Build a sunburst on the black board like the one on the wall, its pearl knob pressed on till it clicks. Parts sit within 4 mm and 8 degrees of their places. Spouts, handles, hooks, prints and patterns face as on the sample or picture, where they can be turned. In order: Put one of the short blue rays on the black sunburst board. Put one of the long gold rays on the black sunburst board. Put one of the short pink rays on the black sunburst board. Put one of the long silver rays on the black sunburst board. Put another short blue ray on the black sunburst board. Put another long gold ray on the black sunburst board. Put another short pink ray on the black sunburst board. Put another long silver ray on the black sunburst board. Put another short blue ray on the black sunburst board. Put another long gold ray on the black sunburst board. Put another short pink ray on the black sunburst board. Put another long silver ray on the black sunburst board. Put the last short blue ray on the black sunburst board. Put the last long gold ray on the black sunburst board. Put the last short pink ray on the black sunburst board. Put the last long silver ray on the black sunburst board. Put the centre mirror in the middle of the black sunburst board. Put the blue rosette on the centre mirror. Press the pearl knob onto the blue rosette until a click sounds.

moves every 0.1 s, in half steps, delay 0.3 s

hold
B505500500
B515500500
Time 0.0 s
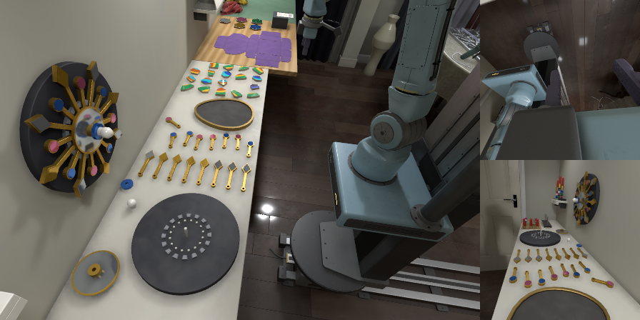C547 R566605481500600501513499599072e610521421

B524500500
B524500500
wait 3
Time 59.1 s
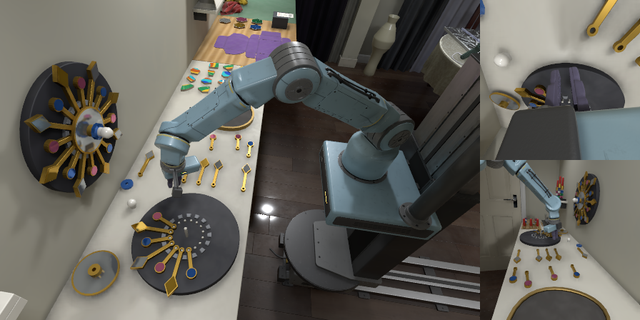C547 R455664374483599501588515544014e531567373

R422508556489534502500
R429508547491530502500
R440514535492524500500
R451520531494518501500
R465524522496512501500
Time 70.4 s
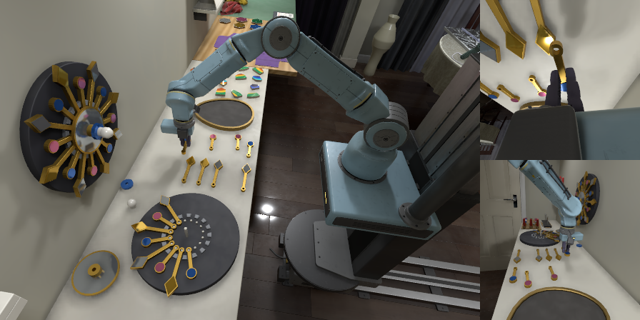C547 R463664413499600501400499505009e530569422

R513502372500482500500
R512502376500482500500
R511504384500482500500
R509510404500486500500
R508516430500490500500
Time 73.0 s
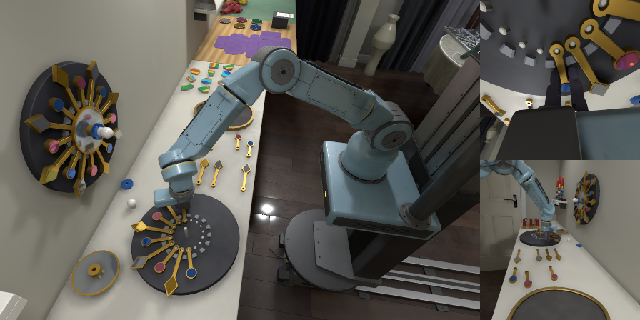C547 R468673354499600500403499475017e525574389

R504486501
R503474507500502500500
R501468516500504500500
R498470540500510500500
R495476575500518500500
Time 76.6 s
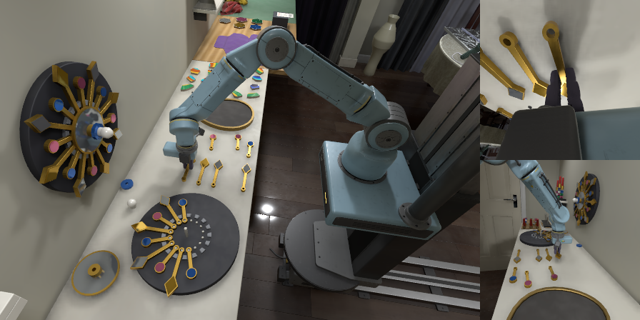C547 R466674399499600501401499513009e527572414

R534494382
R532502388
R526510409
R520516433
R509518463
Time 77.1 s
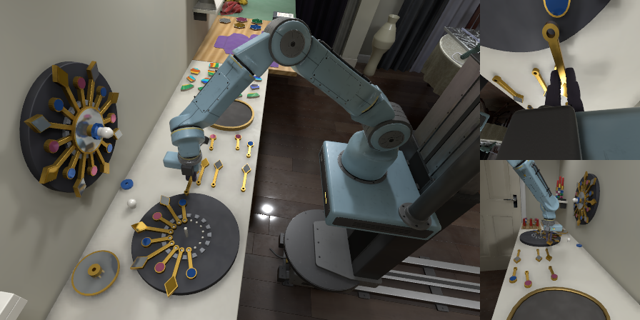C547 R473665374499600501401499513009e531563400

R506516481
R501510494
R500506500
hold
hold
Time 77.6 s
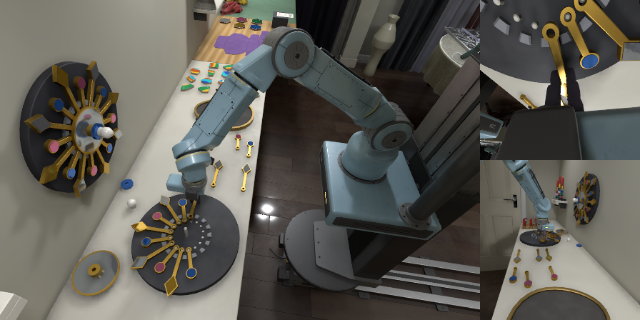C547 R477668359499600501401499513009e530564390

R500500500
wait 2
R500504500498502500500
R502510498496504499500
R502516500
R500518500
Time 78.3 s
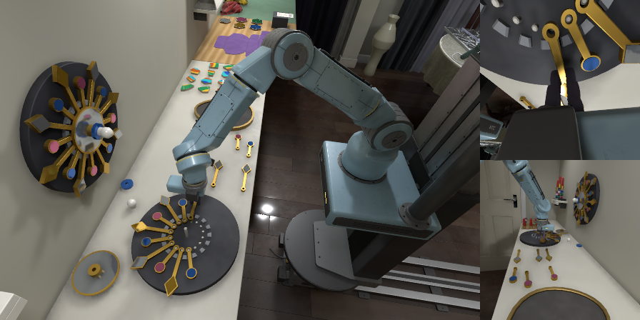C547 R477669359499600501401499513009e530565390

R500514500
R500508500
R500504500
hold
hold
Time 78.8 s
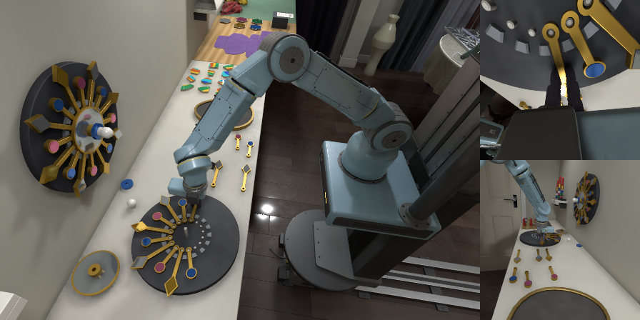C547 R477673359499600499401499515009e528567390

R500504500498500500510
R500504500498500500508
hold
hold
R500498500
R502488500
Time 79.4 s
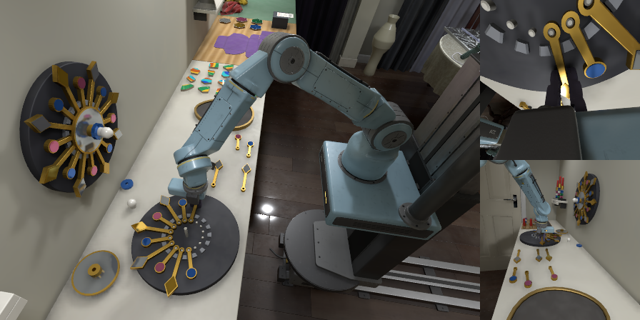C547 R478673358500600499401500515014e528567390

R505476505
R505466517500498500500
R505468546
R506474581500496500500
R509484610500496500500
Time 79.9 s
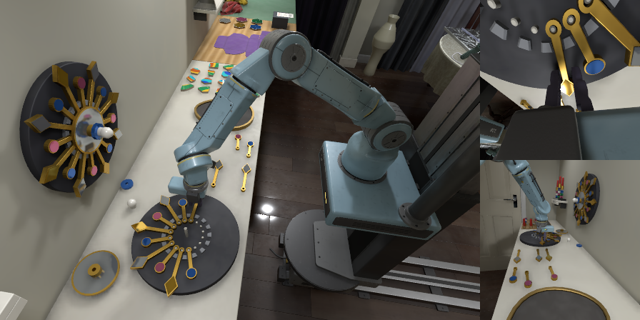C547 R478671359499600499401499515017e530565391

R510494622500494500500
R512500627502494500500
R511500631502494500500
R511500629
R512500633500496500500
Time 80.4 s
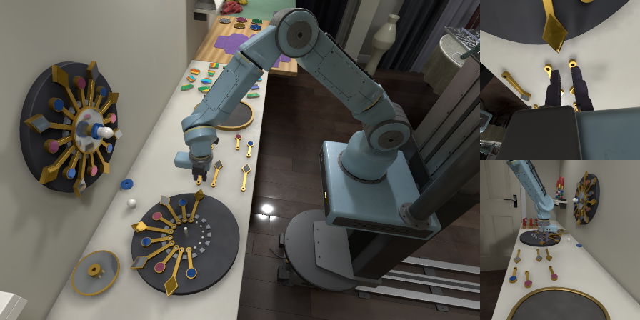C547 R480665381499600499401499511017e534558406

R512502627500494500500
R511508620502494500500
R510518606502496500500
R508528581500496500500
R505530548
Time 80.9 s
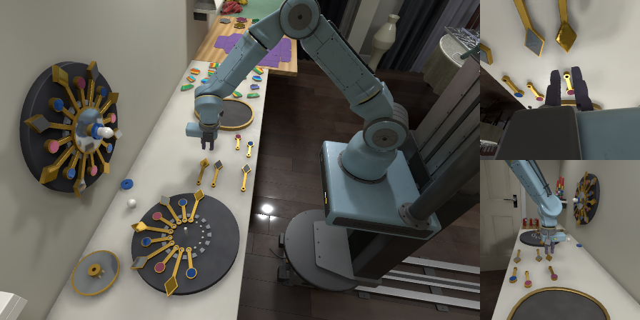C547 R483665417499600500400499506017e540557427

R502526521
R501518506
R500512500
hold
hold
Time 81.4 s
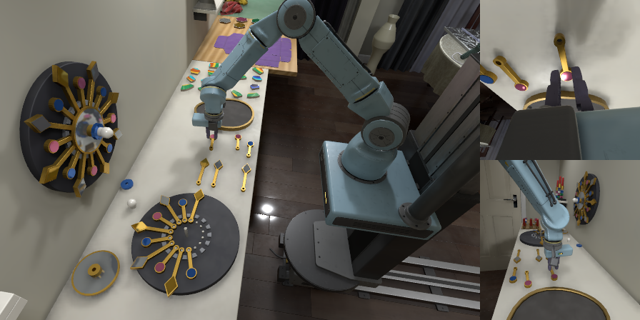C547 R485671435499600500400499503017e542562438

hold
R498508500
R498514500502500500500
R498518500
R498516500
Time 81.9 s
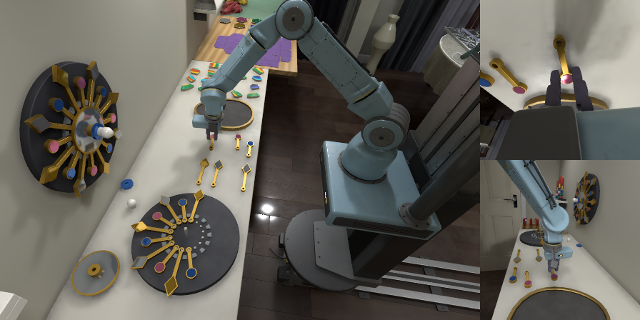C547 R485673435499600500400499503017e541563438

R498514502
R498508500500500500483
hold
hold
hold
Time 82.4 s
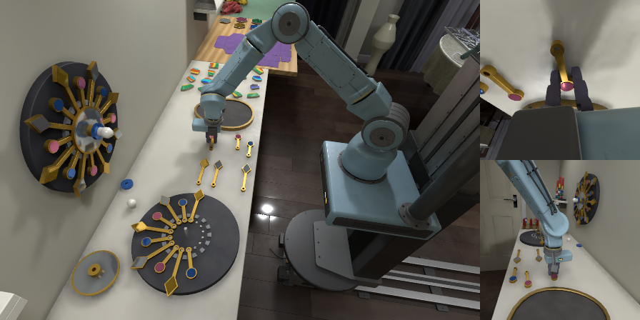C547 R485677435499600501400499503017e539565438

hold
hold
R500498500
R500484500
R499466494
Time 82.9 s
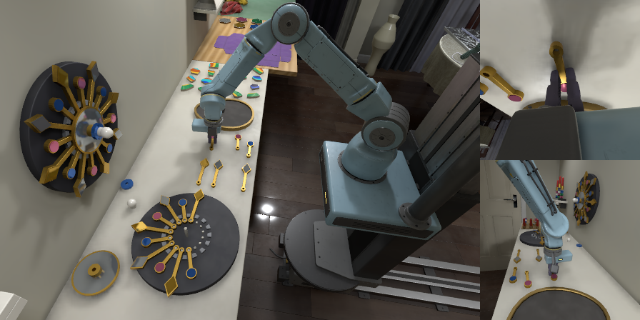C547 R485677435499600501400499503009e539566438

R500450469500504500500
R500442439500510500500
R500456406500516500500e502466447
R498476385500520498500e490478435
R499492371498522498500e483486421
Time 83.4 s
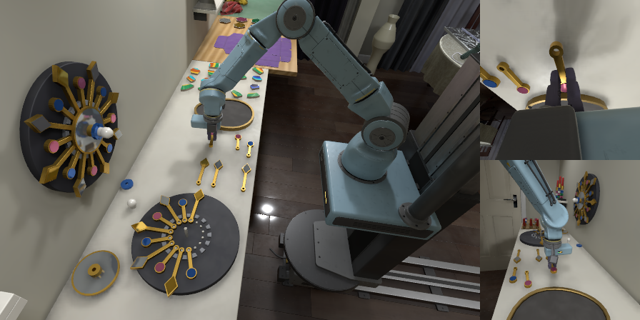C547 R484671433499600501400499505009e541561436

R498496367500522500500e480490415
R499500371500522500500e482496415
R501502372500522500500
R501502372500522500500
R499500373500520500500
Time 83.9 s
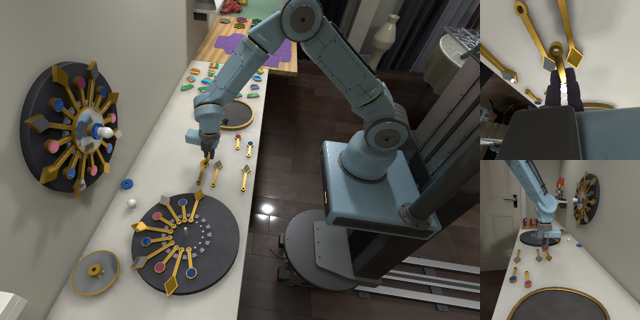C547 R484664399499600501403499525009e539555417

R498502375498520500500
R501506384500520500500
R500510406500516500500
R500514431500512500500
R499516463
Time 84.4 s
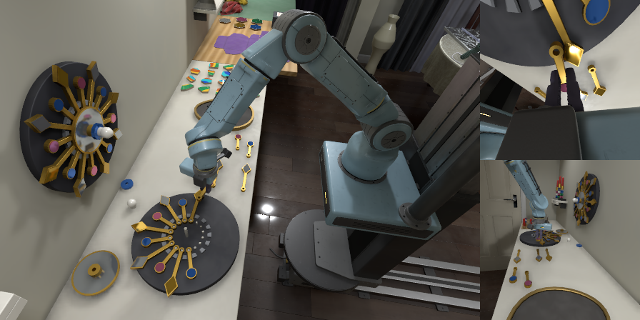C547 R484665367500600501409499542009e535557394

R501516484500502502500
R499512494
R500506498
R500502500
hold
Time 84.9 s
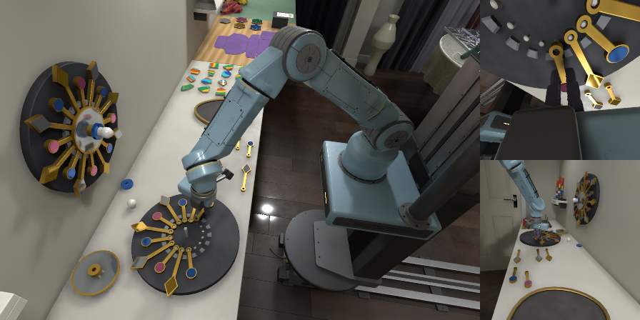C547 R484669351499600501414499550009e534561382

hold
R500504500498502500500
R500510500
R500514500498502498500
R500516500
R500514500
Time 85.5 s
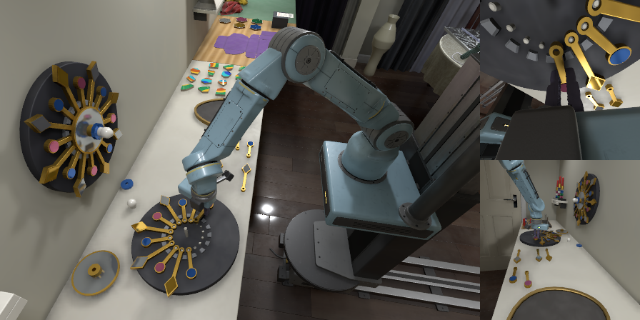C547 R484670351499600500414499551009e533561382

R500510500
R500504500
hold
hold
R500504500500500500510
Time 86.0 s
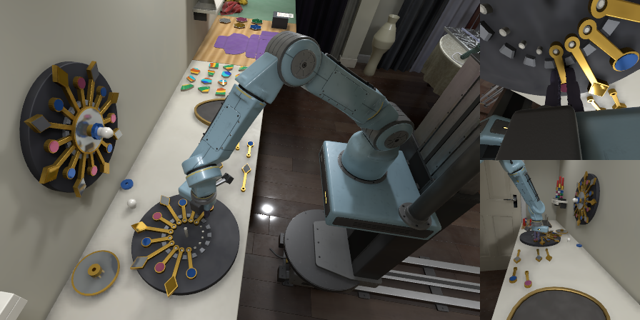C547 R484673351500600500414500551009e532564382

R500504500500500500508
hold
hold
R502496498
R504488499498500500500
R505476503498498500500
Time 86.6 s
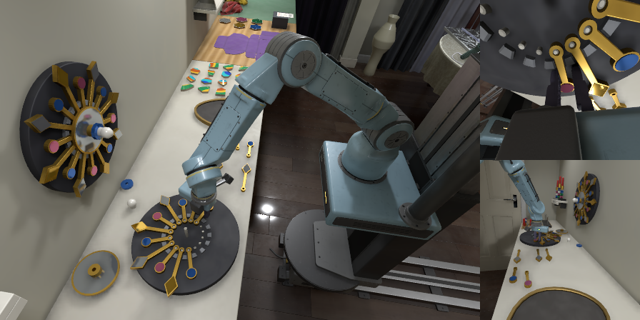C547 R484673351500600500414500551017e532564381

R503468515500496500500
R506468540500490500500
R512474574500480500500
R514486603500474500500
R518494616502470500500
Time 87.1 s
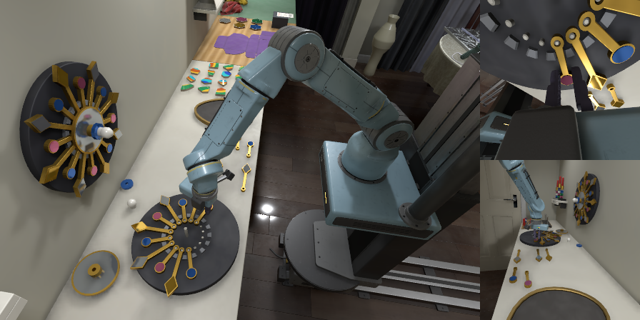C547 R485669352500600500414500550017e534560383

R519502622502468500500
R518508616500470500500
R515518599500474500500
R511526569500482500500
R508530542500488500500
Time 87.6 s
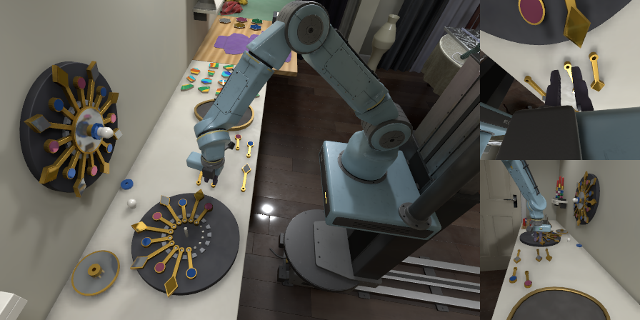C547 R489665379499600500404499528017e538553402

R502526519
R501520504
R500510500
R500504500
hold
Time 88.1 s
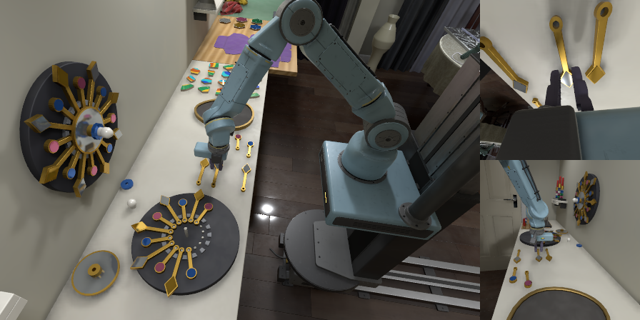C547 R492671395499600500401499513017e537556413

hold
hold
R498506500502500500500
R496514499
R496518499
R498518502
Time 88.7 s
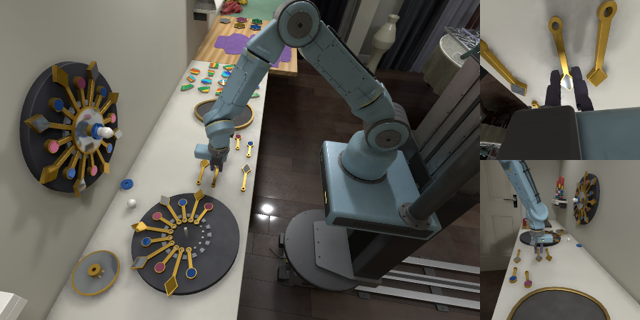C547 R492673395499600500401499513017e537557413

R498512500
R500506500500500500483
R500502500
hold
R500502500
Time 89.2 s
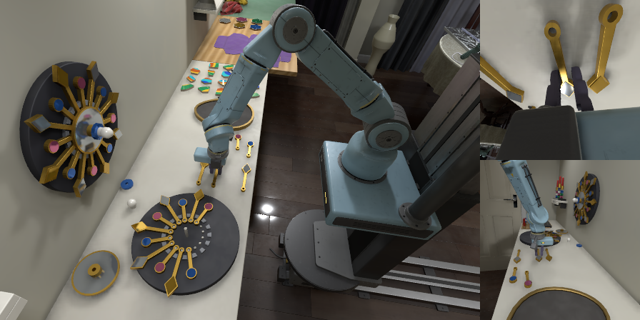C547 R491677395499600501401499513017e534559412

hold
hold
R500498500
R500484500
R500464492500504500500
